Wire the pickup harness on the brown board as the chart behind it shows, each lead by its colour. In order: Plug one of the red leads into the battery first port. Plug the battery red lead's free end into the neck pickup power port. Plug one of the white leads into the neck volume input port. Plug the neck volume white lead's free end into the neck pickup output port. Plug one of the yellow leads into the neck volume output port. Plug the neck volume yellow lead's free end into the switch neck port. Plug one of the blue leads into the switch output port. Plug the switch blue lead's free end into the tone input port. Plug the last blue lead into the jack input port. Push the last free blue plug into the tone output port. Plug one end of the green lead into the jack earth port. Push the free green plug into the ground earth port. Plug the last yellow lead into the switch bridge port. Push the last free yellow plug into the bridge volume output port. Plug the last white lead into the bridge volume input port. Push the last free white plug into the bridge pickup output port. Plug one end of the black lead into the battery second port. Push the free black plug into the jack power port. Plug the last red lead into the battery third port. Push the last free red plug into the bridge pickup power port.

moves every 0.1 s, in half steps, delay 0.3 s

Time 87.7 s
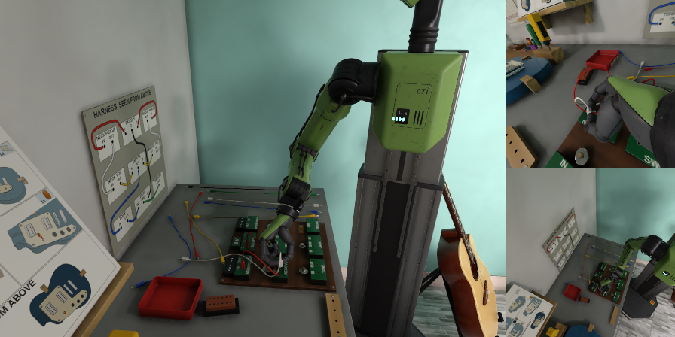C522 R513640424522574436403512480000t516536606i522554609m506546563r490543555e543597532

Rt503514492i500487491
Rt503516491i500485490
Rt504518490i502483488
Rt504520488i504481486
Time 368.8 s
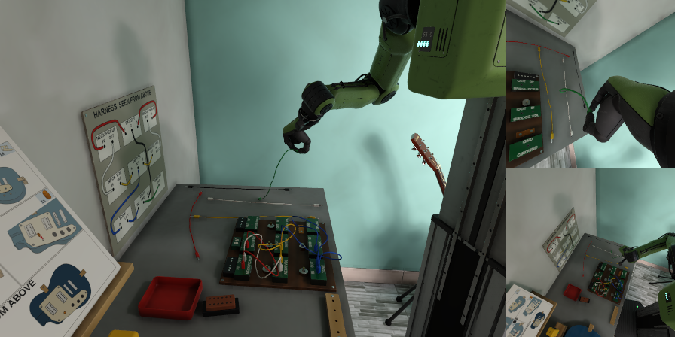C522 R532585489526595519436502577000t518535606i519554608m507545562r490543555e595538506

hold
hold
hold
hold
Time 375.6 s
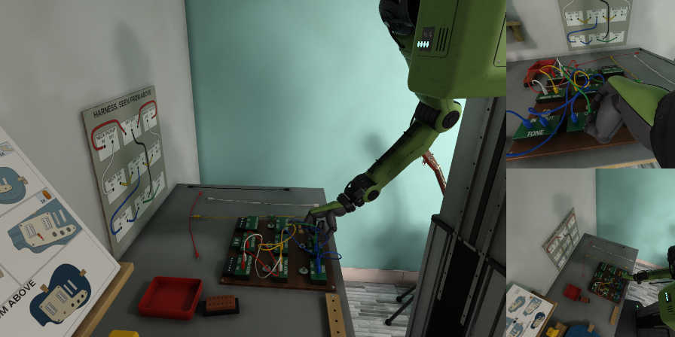C522 R541641452470579447411498546000t517535606i519555609m507545563r490543556e624550473

hold
R502508500500502498500
R502512500
R502514500
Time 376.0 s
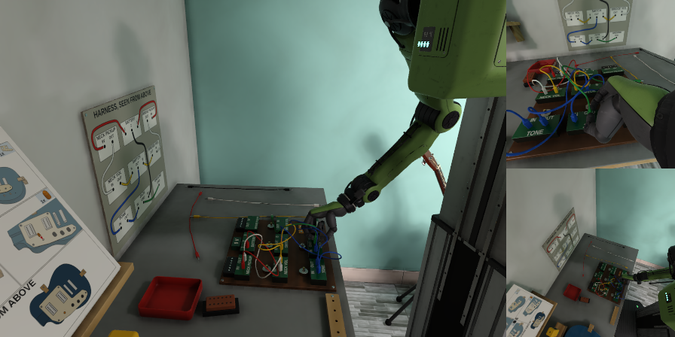C522 R541641452470579447411497546000t517535606i519555609m507545563r490543556e624550473

R502516500
R502514500
R502514500
R502514500500502498500
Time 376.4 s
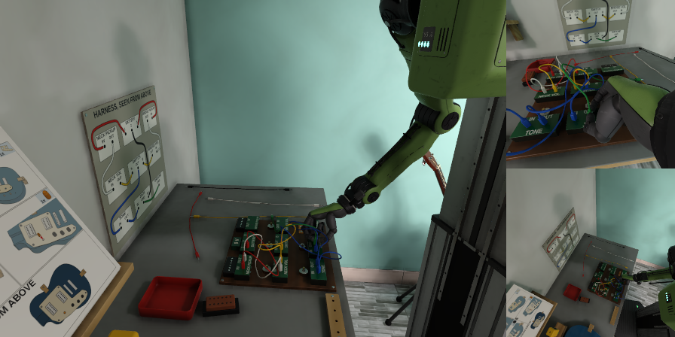C522 R541642452470579447412498547000t517535606i519555608m507545563r490543556e623551472

hold
hold
R502506499t501512494i502489494
R504502499500500500500t499500500i500499500
Rt500498500i500501500
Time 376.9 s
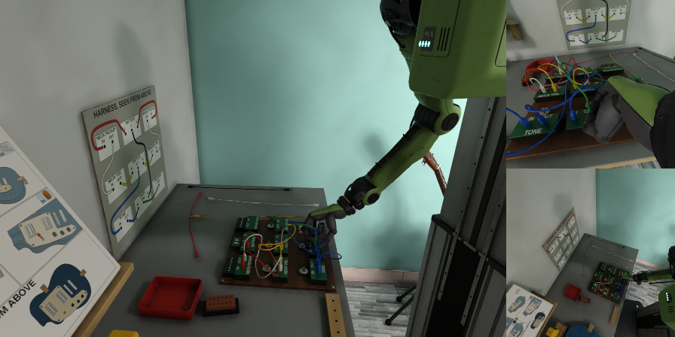C522 R541643452469579447412498547000t519535606i519554608m507545563r490543556e623551472

Rt500499500
R505494503t500498500i500501500
R506486510498500500500t500497500i500502500
R509478515499500498500t500495501i499509499m500499504r500499504
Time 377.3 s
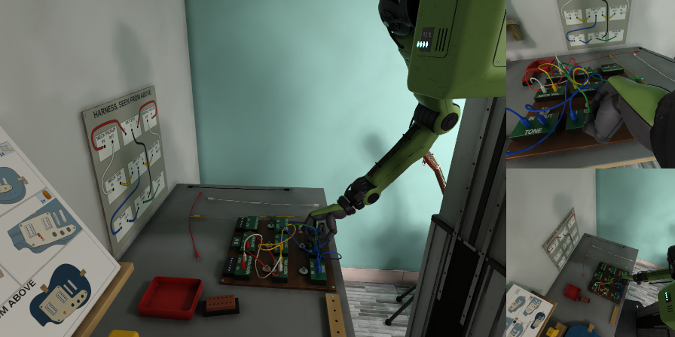C522 R541643452469579447412498547001t519534606i519555608m507545563r490543556e623551472

R508470516497498497500t499497500m500499506r500499505
R500456516495498497500t499499500m499500506r500499505
R487444517495498497500i499501500m499500506r500499505
R474432520496498493500m500500505r500499504
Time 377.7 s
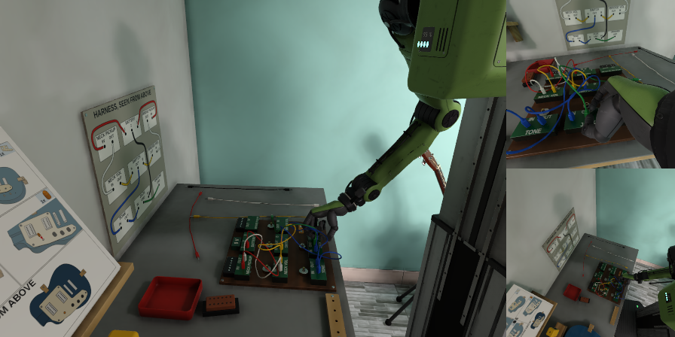C522 R543639455471579446412500547008t518530606i518562608m507544565r490542558e626547476

R466426522494498490500m500499504r500499504
R461424523497498489500m500500502
R464430522499500487500m500500501
R476458513500500492500
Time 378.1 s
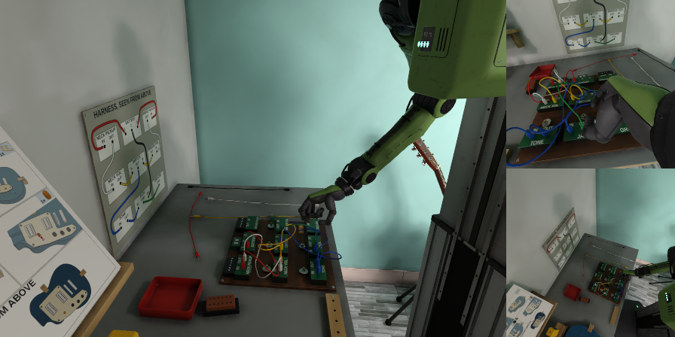C522 R540628458475578443411504545010t518529606i517565608m506544572r490541564e626541486

R493486504
R500498498
hold
B500500499
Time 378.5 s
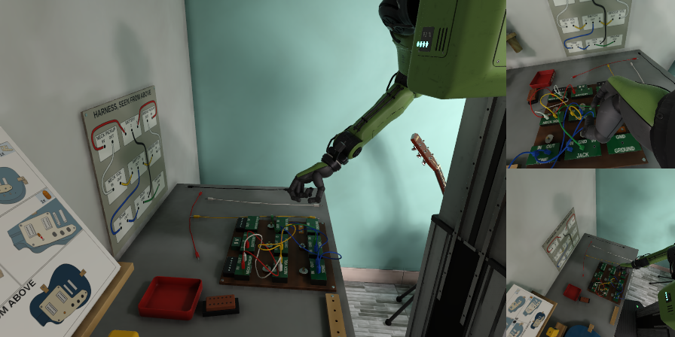C522 R533615463482579441411513544010t518529606i517565608m506544574r490540566e618530503

B498500490
B494500473
B491500455
B488501444
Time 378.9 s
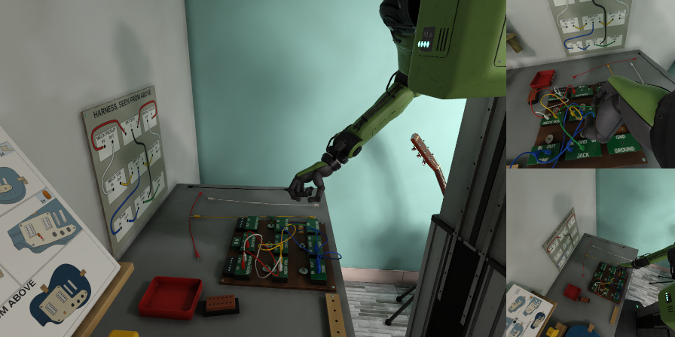C522 R533614462482579441411513544010t518529606i517565608m506544574r490540566e618530503

R506500501 B487501441
R502500500500502500500 B488501446
B491500458
R496500500500500500500 B495500475
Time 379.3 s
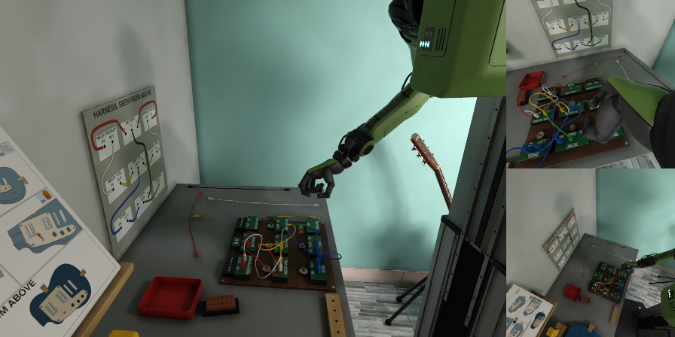C522 R544614471475579444417513555010t518529606i517565608m506544574r490540566e634530501

R496500500
hold
hold
R500498498
